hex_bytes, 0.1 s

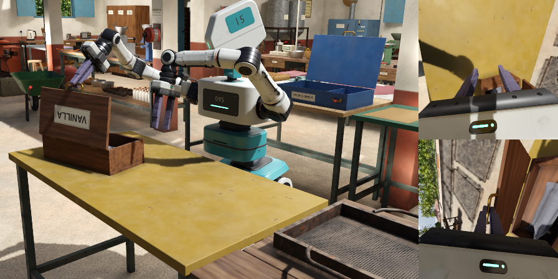R -508 252 1682, -41 64 -65, 36 77 53, 9. L -178 403 1641, -14 97 -22, -52 -26 -81, 60. Base. Camera 1379, 0 27 96, 100 -2 0

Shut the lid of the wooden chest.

8008ED76B8178017F5FF2800800800800800800880800800800
